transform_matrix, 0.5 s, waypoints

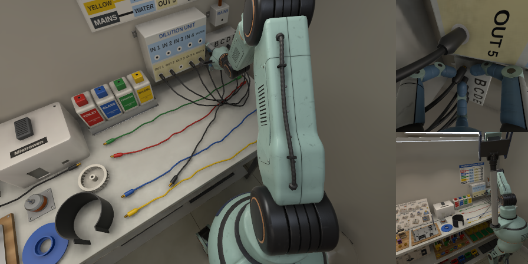R 662 -300 125, 88 -21 -43, 25 -56 79, 27, tips 0 -20 132, 21 12 134, -19 11 133. Base. Head -32 58. Camera 29 174 695, 45 -28 -85, -53 -85 0
matrix: 0.402 0.250 0.881 0.662 0.803 -0.559 -0.207 -0.300 0.440 0.791 -0.426 0.125; gripper: 0.027; thumb: 0.000 -0.020 0.132; index: 0.021 0.012 0.134; middle: -0.019 0.011 0.133
base: 0.000 0.000 0.000
head: -0.557 1.011

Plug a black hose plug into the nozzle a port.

matrix: 0.202 0.157 0.967 0.649 0.946 -0.288 -0.151 -0.302 0.255 0.945 -0.206 0.123; gripper: 0.024; index: 0.018 0.010 0.133; middle: -0.018 0.010 0.134
